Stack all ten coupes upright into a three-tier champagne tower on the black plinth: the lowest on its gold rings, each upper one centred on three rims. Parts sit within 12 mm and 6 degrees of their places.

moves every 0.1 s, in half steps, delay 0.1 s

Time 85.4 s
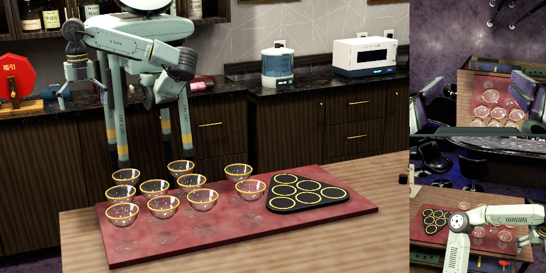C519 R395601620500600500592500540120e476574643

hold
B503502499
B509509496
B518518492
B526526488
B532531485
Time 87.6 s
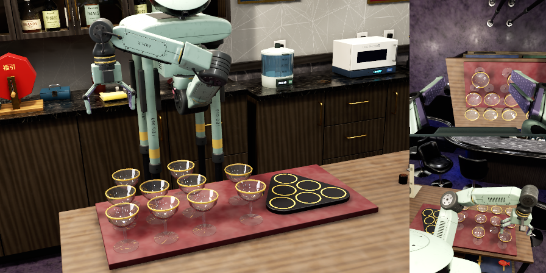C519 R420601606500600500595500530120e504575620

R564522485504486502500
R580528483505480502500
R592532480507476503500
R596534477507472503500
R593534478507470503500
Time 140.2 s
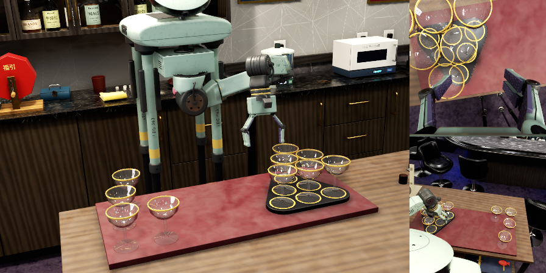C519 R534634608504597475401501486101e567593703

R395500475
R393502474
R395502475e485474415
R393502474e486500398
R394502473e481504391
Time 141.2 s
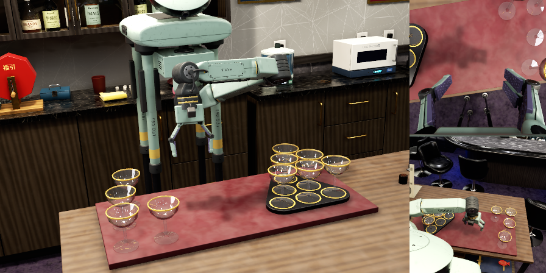C519 R476635594504597475401500486101e551587648

R397502476e426488415
R393500474e421508408
R394502473e415514414
R398504474e414500431
R412502481e423492451
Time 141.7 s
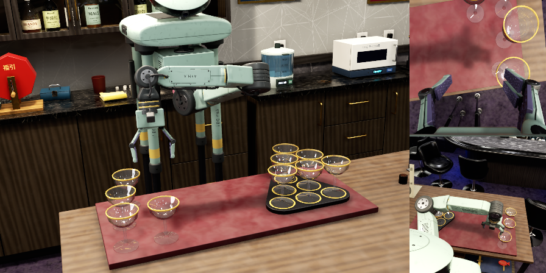C519 R447636587504597475401501486101e528586625

R424500484
R445502486
R465502489
R483500495
hold
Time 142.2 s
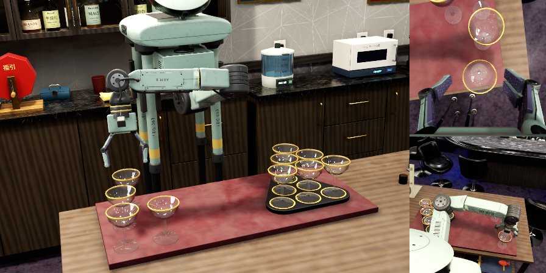C519 R431636583504597475401500486101e516585619

hold
hold
R500516500
R500534500
R500544500
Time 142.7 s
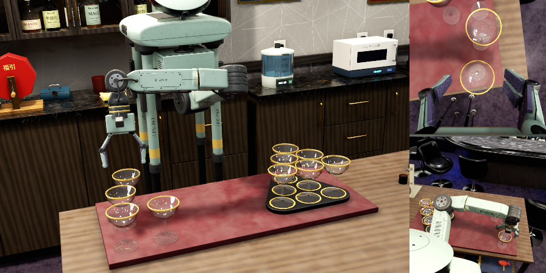C519 R431638583504597474401500486101e516587618

R500544500
R502538501
R500526500
R500514500
hold
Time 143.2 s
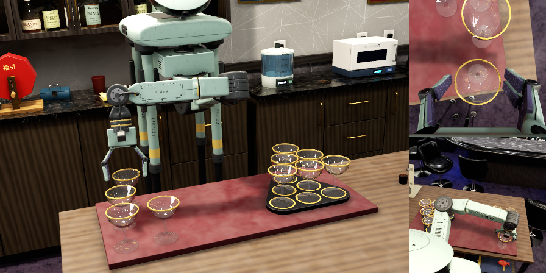C519 R431648583504597474401500486101e517590617

hold
R500498500500500500477
hold
R500500500
hold
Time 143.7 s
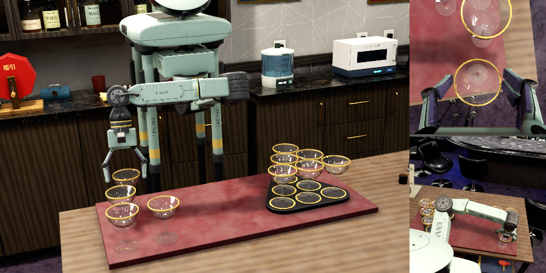C519 R431648583504597474401500486090e517590617

hold
hold
R500498500
R500492500500500500496
R500480500
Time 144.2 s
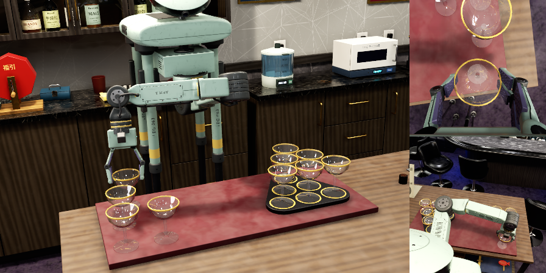C519 R431647583504597474401500486081e517590617

R500468500
R500460500
R500462500
R500470500
R500486500
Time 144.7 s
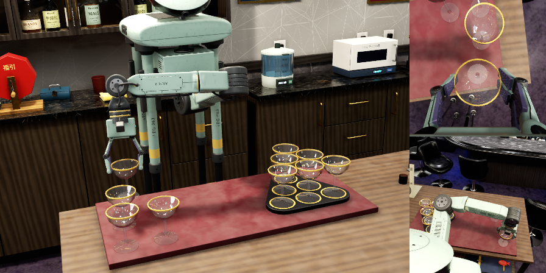C519 R431638583504597474401500486081e516586619

R500496500
hold
hold
R509482500
R520464500
R546452501
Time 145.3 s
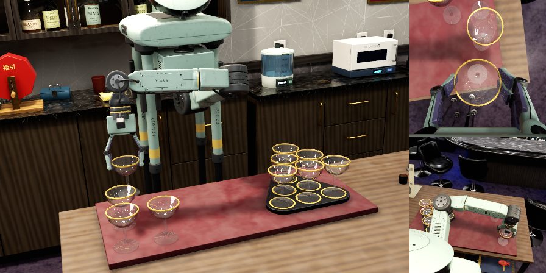C519 R433634583503597474401500486081e518584620

R572452501e555496533
R593456502
R604464502
R606472503
R608476502
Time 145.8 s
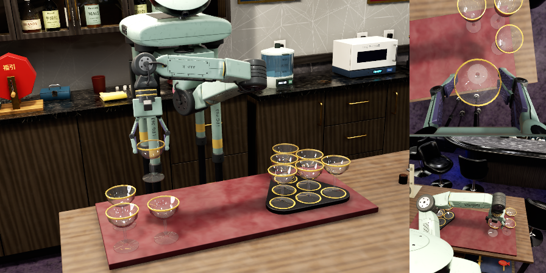C519 R454624584503597474401499486081e533584630

R610478503
R610480503e561522560
R608482502e555526557
R611480501e550524559
R608480502e543500571
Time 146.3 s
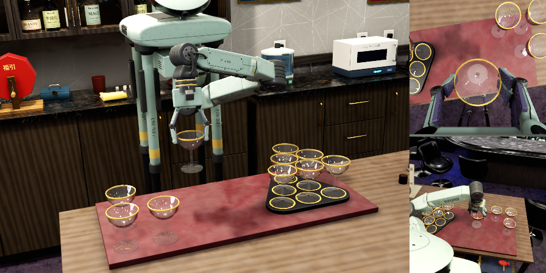C519 R488618584503597474401499486081e554590650

R608482502e535486579
R610480503
R608480502
R611480501e522498560
R608482502e514486561
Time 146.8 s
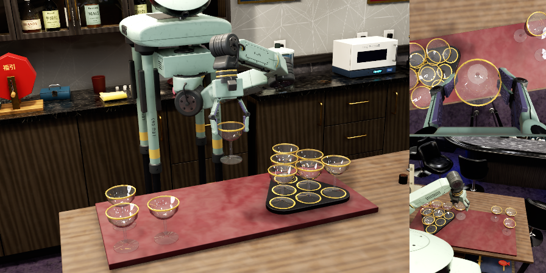C519 R518613585503597475401499486081e562590669

R608480504e510492551
R608480502
R607482501
R608482502
R608486502
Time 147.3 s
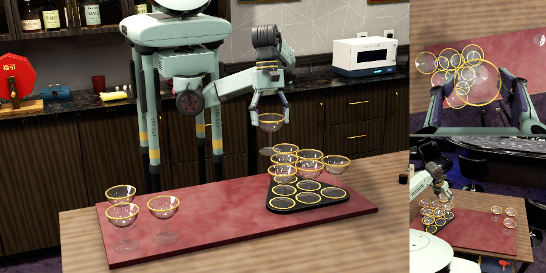C519 R548607586503597475401499486081e564590679

R607490501
R600498501
R589504502
R572516501
R559526500
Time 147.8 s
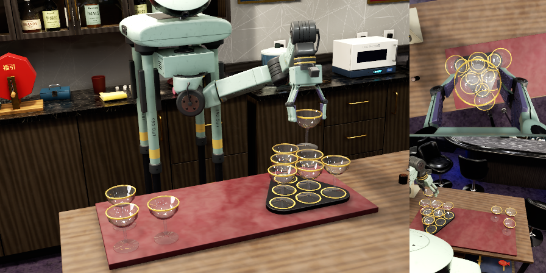C519 R573608587503597475401499486081e565592681

R536534498
R515536500
R504530500
R500524500500500500520
hold
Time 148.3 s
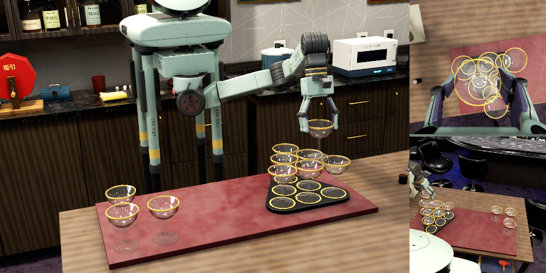C519 R578616586504597474401500486081e567596683

R500504500
R500500500
hold
hold
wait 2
R498476499
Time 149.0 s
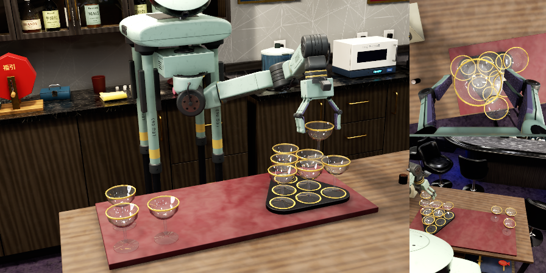C519 R578617586503597474401500486101e567597683

R492454499
R460448491
R429454484
R407476478e491486476
R399498477
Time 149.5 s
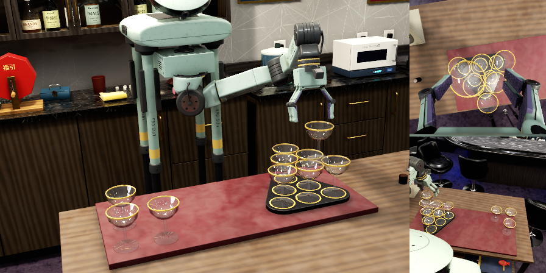C519 R568606584504597474401500486101e564590678

R395512475
R392518476
R392522476
R395524475
R397524476
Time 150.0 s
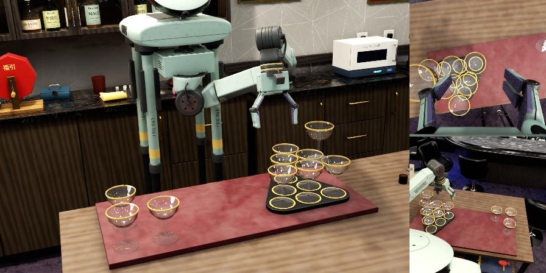C519 R542610578504597474401500486101e562589672

R398524479
R396524478e480498447
R397524476e475498443
R399524475e471496443
R399524477
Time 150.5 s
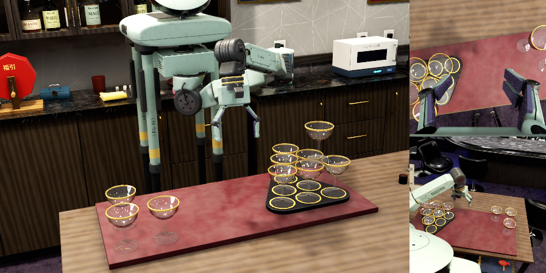C519 R510617571504597475401500486101e555587655

R396524478
R396524478
R397524476
R397524476
R395524475
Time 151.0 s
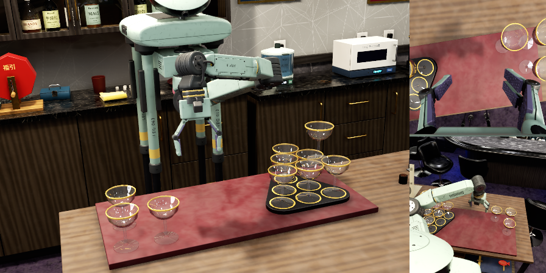C519 R482624564504597475401500486101e542585638

R397524476
R399522477e434504442
R394524477e427508442
R397526476e425508447
R400524478e423508453
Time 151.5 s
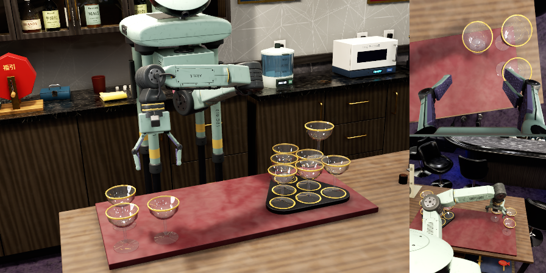C519 R453631558504597475401500486101e522586622

R412520481e430510460
R427516483
R442514487
R462510492
R482506496
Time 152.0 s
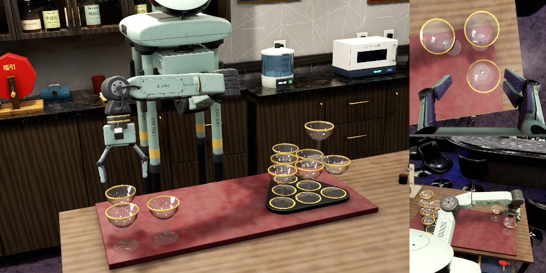C519 R433635553504597475401500486101e507588614

R496502498
hold
hold
R500516500
R501532498
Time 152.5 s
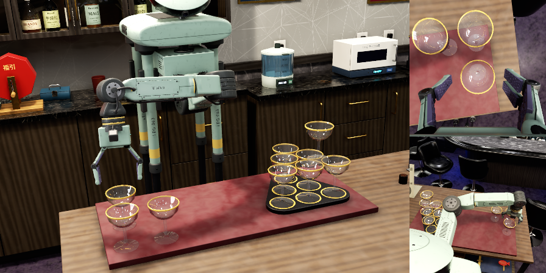C519 R431637553504597474401500486101e507588614

R501544498
R500546500
R500536500
R500524500
R502512501
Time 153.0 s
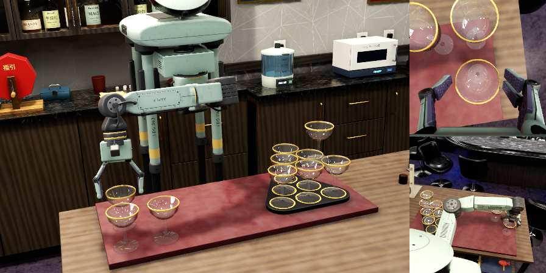C519 R431647553504597474401500486101e508593613

hold
R500500500
R498500499500500500477
hold
hold
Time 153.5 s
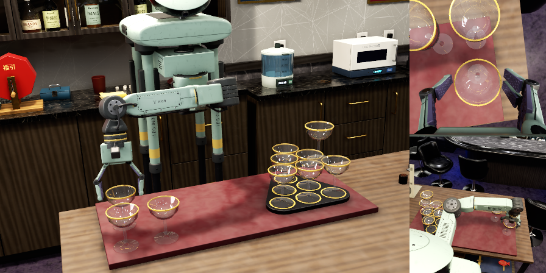C519 R431648553504597474401500486098e508593613

hold
hold
hold
hold
R500492500500500500494
R500480500
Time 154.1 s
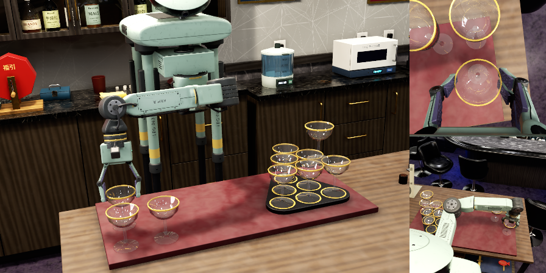C519 R431648553504597475401500486082e508593613

R500466500
R499458502
R499462502
R500472500
R500484500
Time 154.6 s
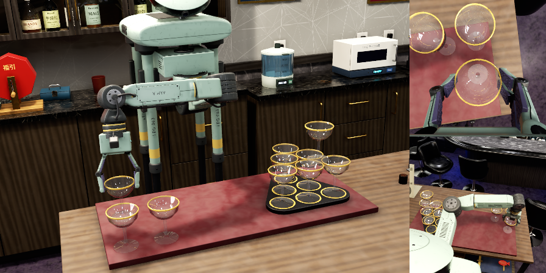C519 R431639553504597474401500486082e507589614

hold
hold
hold
R517496505
R536490514
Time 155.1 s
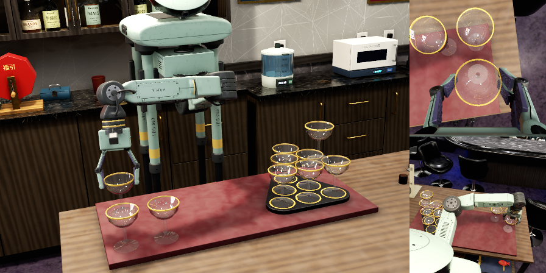C519 R432638553504597474401500486082e508588614

R556482523
R570478529
R586474534
R591474536
R593474537
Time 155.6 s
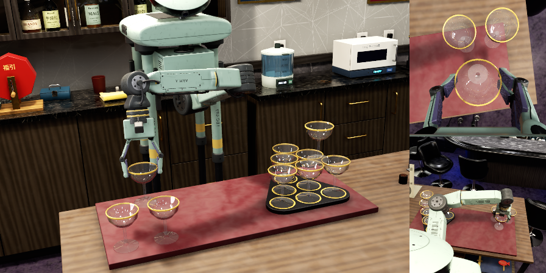C519 R453632561503596474401500486082e526585625

R595472538e573500557
R593472537
R595474538
R595474538
R593474537
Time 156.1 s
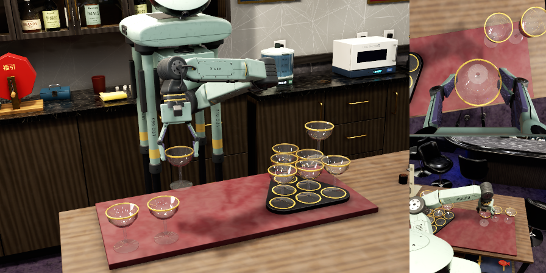C519 R479624572503596474401500486082e546585643

R593474537
R593474537
R595472538
R595472538e540516568
R593474537e534518566
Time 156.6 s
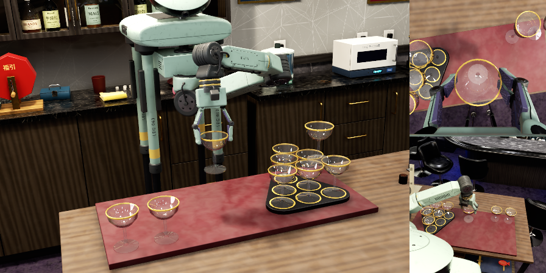C519 R502618581503597474401500486082e556586659

R595474538e530516566
R595472538
R593474537
R595476538e511488575
R594476535e506482575
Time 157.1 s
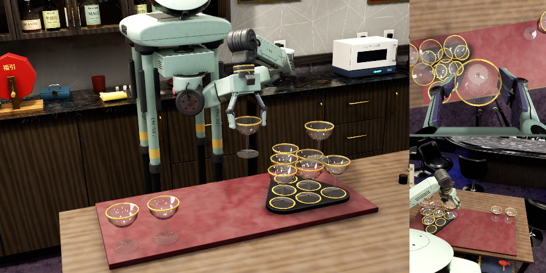C519 R530610593503597474401500486082e565590681

R594480535
R588488533
R584496528e501496553
R575502524e496488549
R563512517e500502535
